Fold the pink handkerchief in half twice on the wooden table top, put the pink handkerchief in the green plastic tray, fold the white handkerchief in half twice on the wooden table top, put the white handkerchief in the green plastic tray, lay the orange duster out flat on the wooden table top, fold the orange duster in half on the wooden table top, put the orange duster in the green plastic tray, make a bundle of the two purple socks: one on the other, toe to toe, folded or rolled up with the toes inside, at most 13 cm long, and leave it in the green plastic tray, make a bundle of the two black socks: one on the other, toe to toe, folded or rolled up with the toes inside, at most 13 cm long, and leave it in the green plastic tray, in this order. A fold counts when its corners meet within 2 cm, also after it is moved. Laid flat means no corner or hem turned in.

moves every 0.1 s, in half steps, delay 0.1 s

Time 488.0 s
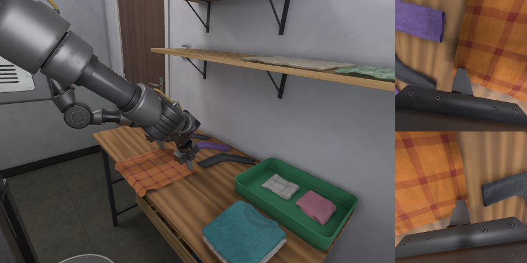C525 R499644457521595523571469563000e478552383 L458644503525595517429531437000e380580453

hold
hold
hold
R500504500 L500502500
R500506500 L500506500
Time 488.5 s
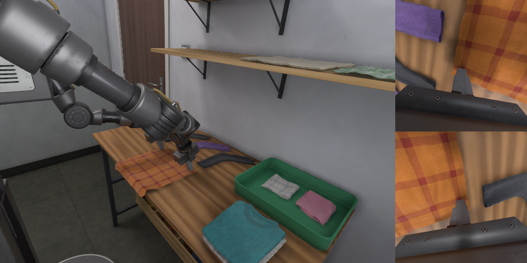C525 R499644458521595523571469563000e477552384 L458644503526595518429531437000e380580453

R498508500 L500508500
R500506498 L500506500
hold
R500504500
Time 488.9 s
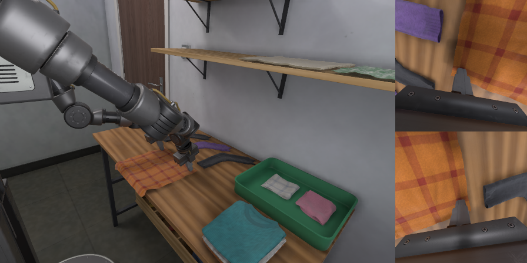C525 R499645458521595523571469563000e476552384 L458645503526595518429531437000e380580453

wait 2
R502504502 L502504502
R506504504 L506504506
R509504509 L509504509
R513504511 L511504513
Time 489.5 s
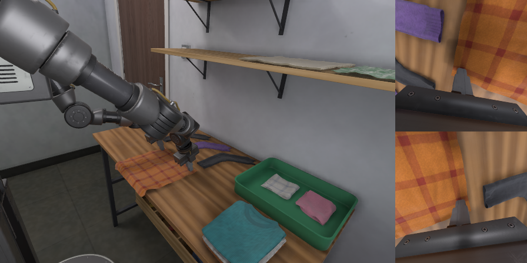C525 R499645458521595523571469563000e476552385 L459645504526595518429531437000e381580454

R517504511 L513504515
R519504511 L515504515
R517504511 L513504515
R513504511 L513504513
